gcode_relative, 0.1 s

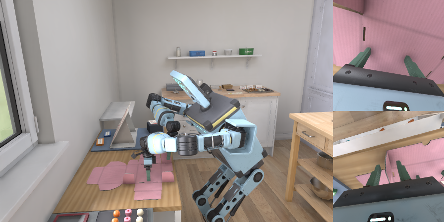R 373 -58 852, 17 -5 -98, 27 96 0, 44. L 535 59 815, 1 0 -100, -25 -97 0, 94. Base. Camera 821 1338 1567, -29 -92 -27, -95 31 -3

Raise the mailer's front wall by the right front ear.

T1 G91 G1 X-0.7 Y-0.1 Z-0.3 A0.0 B0.0 C0.0 S37.6
T2 G91 G1 X0.0 Y0.0 Z0.0 A0.0 B0.0 C0.0 S95.8
